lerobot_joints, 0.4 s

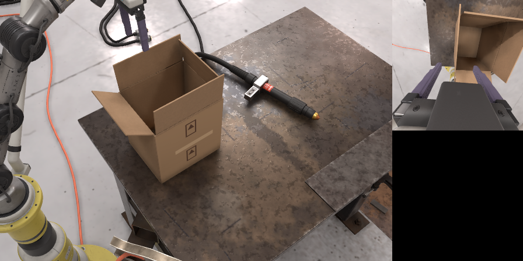R joints -54 32 -3 49 -4 102 8, 304 384 405, 6 -5 -100, 70 -71 7, 80. Camera 607 -446 1127, -10 60 -79, 99 16 -1
{"j1.pos": -53.7, "j2.pos": 32.0, "j3.pos": -2.9, "j4.pos": 48.7, "j5.pos": -4.2, "j6.pos": 102.4, "j7.pos": 7.9, "grip.pos": 100}

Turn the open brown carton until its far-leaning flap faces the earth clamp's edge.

{"j1.pos": -53.7, "j2.pos": 29.5, "j3.pos": -2.8, "j4.pos": 50.8, "j5.pos": -4.2, "j6.pos": 102.8, "j7.pos": 8.0, "grip.pos": 100}
